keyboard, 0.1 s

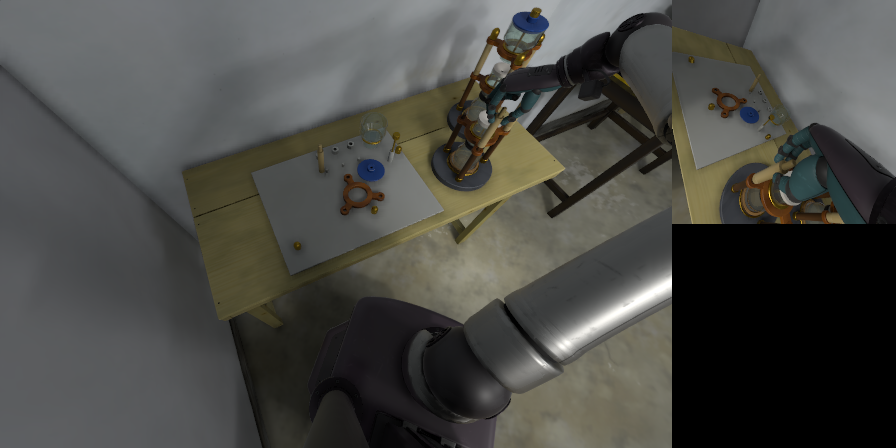R 388 478 524, -2 100 2, -86 -3 51, 11, tips 15 33 124, 24 59 125, 6 59 125, -10 43 56, -22 42 51. Camera 749, 0 89 45, 100 0 0

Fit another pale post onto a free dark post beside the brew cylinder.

> f2 x11
